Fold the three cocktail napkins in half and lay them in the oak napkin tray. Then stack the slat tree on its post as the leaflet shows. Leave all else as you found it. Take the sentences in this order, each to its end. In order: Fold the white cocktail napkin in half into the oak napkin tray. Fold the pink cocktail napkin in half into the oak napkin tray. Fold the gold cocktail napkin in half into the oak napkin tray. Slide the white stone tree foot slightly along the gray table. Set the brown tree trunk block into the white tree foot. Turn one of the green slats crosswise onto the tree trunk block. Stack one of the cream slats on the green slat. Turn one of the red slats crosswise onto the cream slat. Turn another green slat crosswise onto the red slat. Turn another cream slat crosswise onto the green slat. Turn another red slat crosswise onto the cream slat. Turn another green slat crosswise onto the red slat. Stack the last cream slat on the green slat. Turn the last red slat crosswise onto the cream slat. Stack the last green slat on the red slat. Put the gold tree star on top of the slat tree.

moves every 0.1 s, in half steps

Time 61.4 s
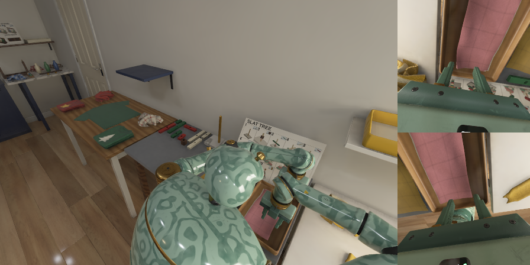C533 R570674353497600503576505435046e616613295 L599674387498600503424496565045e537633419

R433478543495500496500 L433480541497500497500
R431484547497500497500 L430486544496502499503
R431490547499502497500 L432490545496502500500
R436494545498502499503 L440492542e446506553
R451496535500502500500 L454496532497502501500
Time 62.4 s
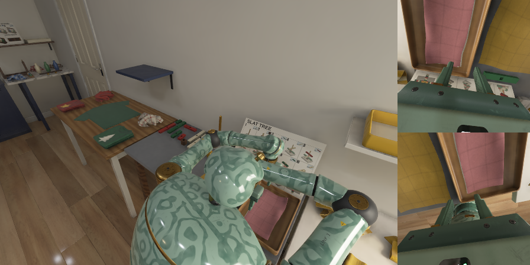C533 R548670369500600500575500433049e603608322 L578670401501600500426500567048e518633439

L498500499
B499506500
B496517500
B494529500
B492539500
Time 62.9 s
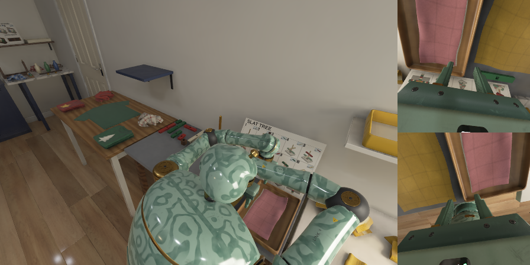C533 R544670373499600500575501433049e598608327 L573670406500600500426500567048e513633444

B490546500
B488551500
B488553500
B489551500
B490546500
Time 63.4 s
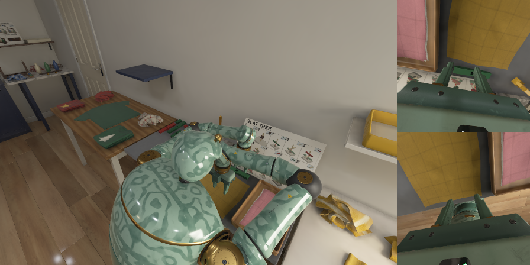C533 R523670391500600500575500433049e578608344 L552670423501600500425500567048e493633461

R501500498 B491539500
B494529500
B496517500
hold
hold
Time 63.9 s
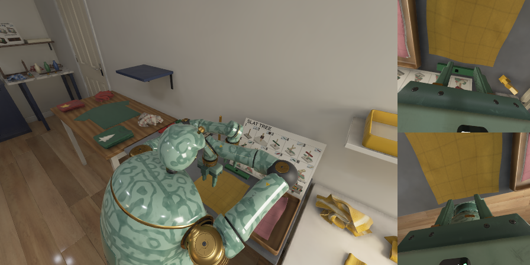C533 R513670399500600500575500433049e568608353 L542670432501600500426500567048e483633470

hold
hold
R498516499 L499514502
R500534500 L501532503
R499558502500502500500 L503556503500502500500
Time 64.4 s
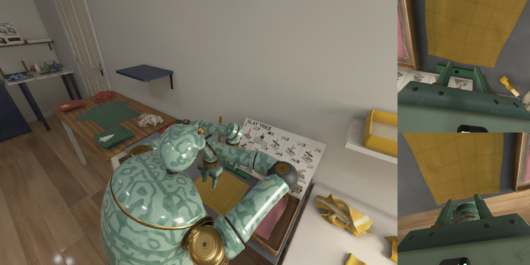C533 R513674399500600500575500433049e568610353 L542673432501600500426500567048e483636470

R499572504 L502570505
R499578502500502500500 L501576503
R500574500 L501572503500500500500
R499556497 L500556500
R498534499 L500534500
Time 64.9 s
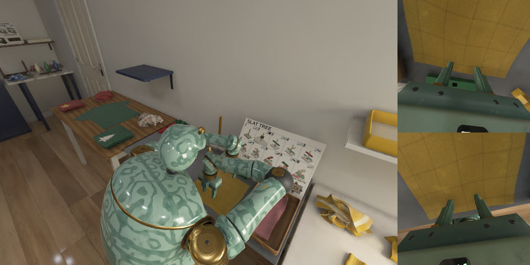C533 R513692400499600500574500432049e569621357 L543692433500600500426500567048e482650469

R498518499 L498518499
R498510499 L498510499
hold
hold
R501500498
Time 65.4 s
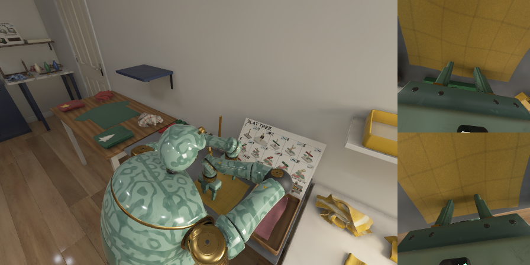C533 R513695400499600500574500432049e569622358 L543695433500600500426500567048e482652469

hold
L500500500
hold
hold
R498502499 L499502497
R498504499 L499504497
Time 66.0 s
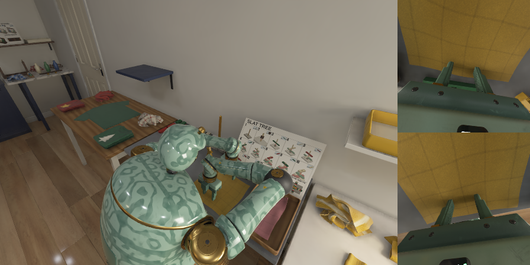C533 R513695399500600500574500432049e569623358 L543695433500600500426500567048e482652469

R500504500 L498506499
R500504500 L500504500
R500504500 L500506500
R500506500
hold
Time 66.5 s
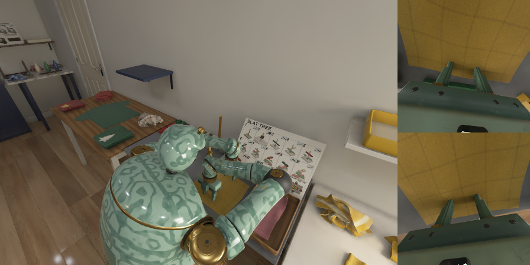C533 R513696399500600500574500432049e569623358 L543695433500600500426500567048e482653469

R500504500500500500500
hold
hold
L500504500
R500504500500500500494 L500504500500500500494
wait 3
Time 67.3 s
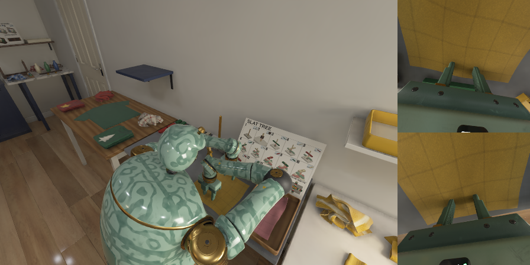C533 R513696399500600500573500432043e569623358 L543695433501600501426500567042e482653469

R500504500500500500495 L500504500499500502495
hold
hold
L497506501
R500504500500500500494 L497506501500500500495
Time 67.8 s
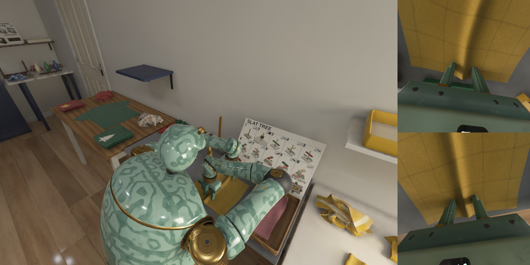C533 R513696399500600500573500432033e569623358 L543695433500600500426500567033e482653469

hold
L500504500
hold
R500504500500500500496 L500506500500500500495
hold
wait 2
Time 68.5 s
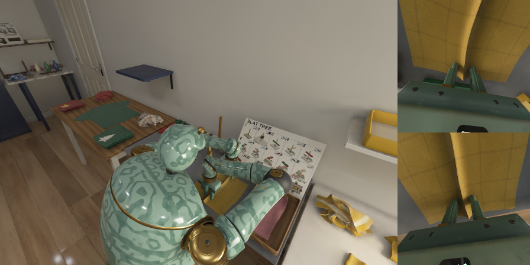C533 R513696400500600500573500432029e569623358 L543695433500600500426500567028e482653469

R500506500500500500494 L500504500500500500495
hold
R500504500
hold
R500504500500500500495 L498506499499502502495
hold
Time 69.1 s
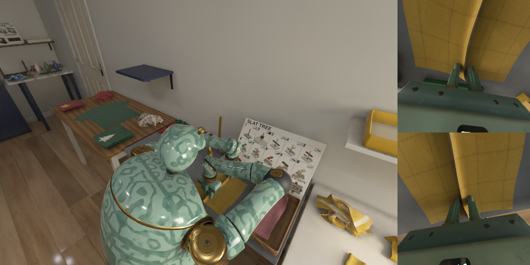C533 R513696400500600500573500432019e569623358 L543695433500600501426500568019e482653469

hold
hold
R500504500500500500495 L500504500498500499495
hold
L499506502
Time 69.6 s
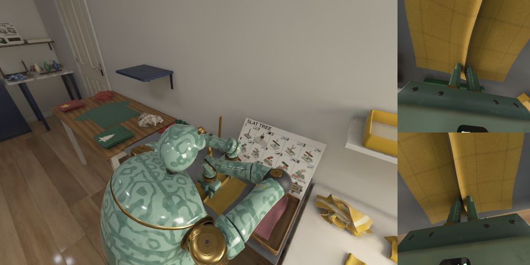C533 R513696400500600500573500432014e569623358 L543695433501600500427501568014e481653469

hold
R500506500500500500495 L500506500500500500496
hold
R501504498
L500504500
R500504500499500502497 L500504500499500502497
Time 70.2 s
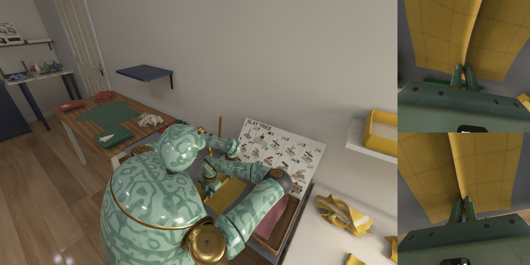C533 R513696400500600500573500432009e569623358 L543695433501600500427500568010e481653469

L500506500499500502497
R498504499500498500505 L500506500500500500500
hold
R500506500500500500495 L500504500500500500495
hold
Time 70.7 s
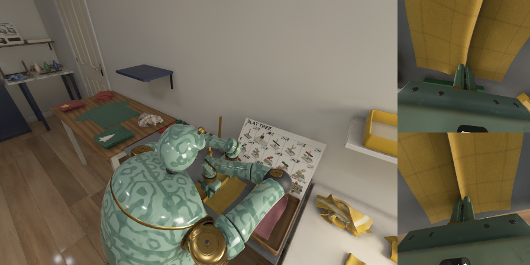C533 R513696400500600500574500432002e569623358 L543695433500600500427500568002e482653469

R500504500
L500506500
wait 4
R500494500 L498494499
R500482500 L498482499
R499464497 L500464500
R499452497 L498452499
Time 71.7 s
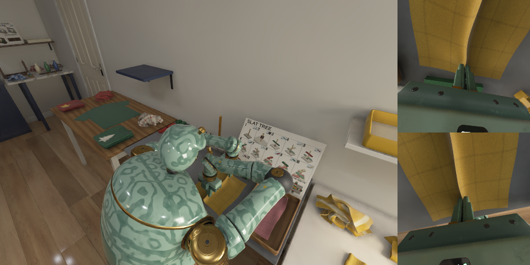C533 R513692400500600500574500432002e569620357 L543692433500600500427500568002e482650469

R498448499 L500446500
R500448500 L500448500
R500448500 L500448500
R498448499 L499446497
R498448499 L499446497
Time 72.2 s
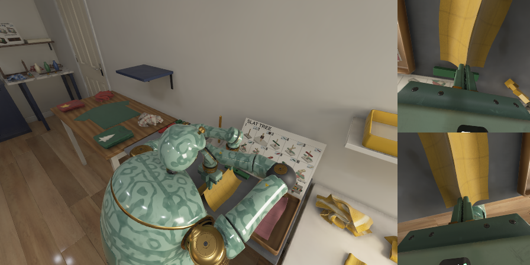C533 R513678400500600500574500432002e568612355 L543678433500600500427500568002e483639470

R500448500 L498448499
R500448500 L500448500
R500448500 L500448500
R498450499 L498450499
R498456499 L498456499
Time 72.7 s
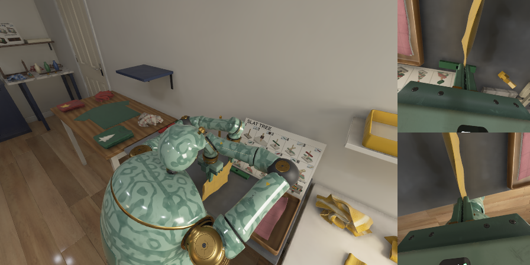C533 R513665400500600500573500432002e566604351 L543664433500600500427500568002e483628469

R500466500 L501466498
R500476500 L501476498
L500486500
R498496499
L498500499
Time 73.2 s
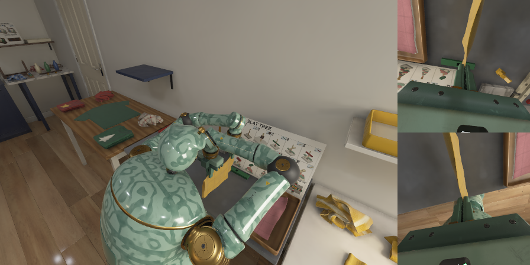C533 R513659400500600500574500432002e565601350 L543659433500600500427500568002e483623468

hold
hold
B501494500
B504482500
B508467500
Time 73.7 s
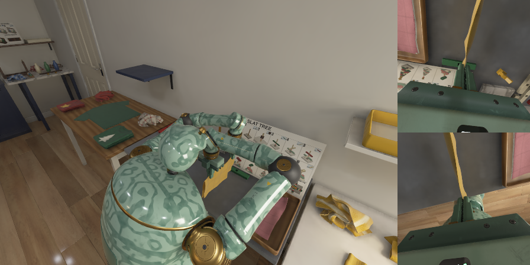C533 R515659398500600500574500432002e568601348 L545659431500600500427500568002e485623466

B510455500
B512447500
B513443500
B512444500
B511450500
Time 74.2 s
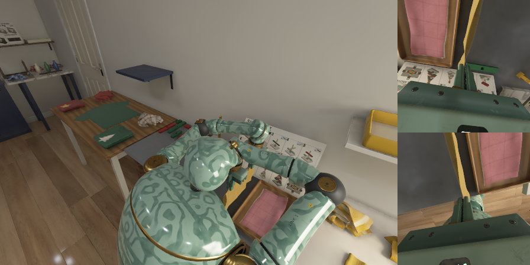C533 R537660380500600500573500432002e589601330 L567659412500600500427500568002e507623448

B509461499
B506474499
hold
R496498500
hold
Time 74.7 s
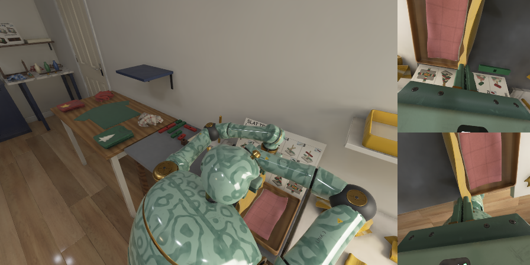C533 R546659372500600500573500432002e598601322 L576659405500600500427500568002e516623440

hold
hold
hold
hold
hold
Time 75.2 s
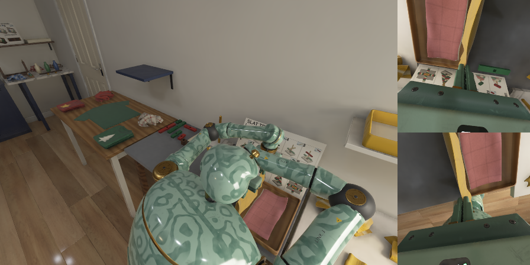C533 R546659372500600500573500432002e598601322 L576659405500600500427500568002e516623440

hold
hold
hold
hold
hold
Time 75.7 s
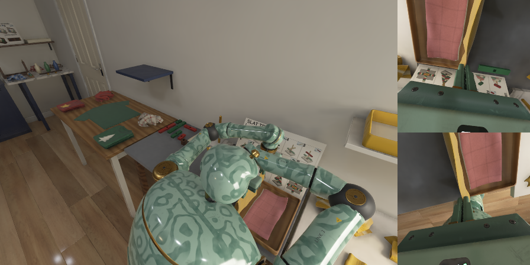C533 R546659372500600500573500432002e598601322 L576659405500600500427500568002e516623440

hold
hold
hold
hold
hold
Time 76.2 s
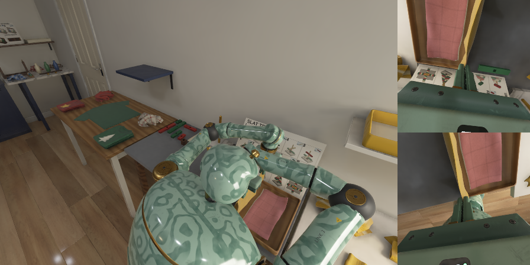C533 R546659372500600500573500432002e598601322 L576659405500600500427500568002e516623440

hold
hold
hold
hold
R504508500500498500500 L504510501500498500500
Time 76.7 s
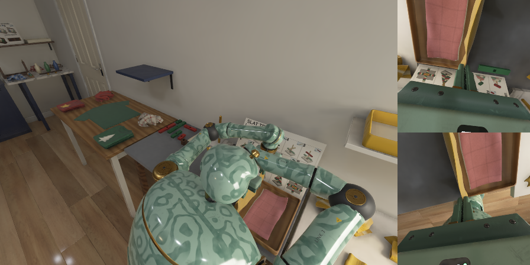C533 R546659372500600500573500432002e598601322 L576659405500600500427500568002e516623440

R511520500500496500500 L509522503500496500500
R520534499500496500500 L516536502500494500500
R526540495500496500500 L522540499
R526536488501496503500 L522538491502498501500
R523530483503498503500 L523530485503498503500
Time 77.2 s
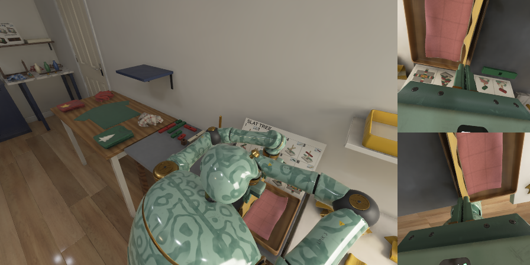C533 R551668371499600500576501435002e602606320 L580668405499600500425499566002e519630439

R523524479505500504500 L522524481505498504500
R523522479506500507500 L523522479506500507500
R523522479507500509500 L521522478508500507500
R522522481508500507500 L521522478508500507500
R520522480506500507500 L520522480507500505500
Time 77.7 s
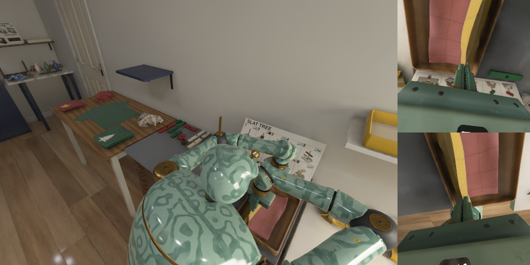C533 R557674366493600506575509435002e610613310 L587674400493600506424491565002e527631431

R518522481504500506500 L520522482507500505500
R517522483504500506500 L519522484506500507500
R519522484506500507500 L519522484504500506500
R519522484506500507500 L517522483505500504500
R520522482504500506500 L517522483507500505500
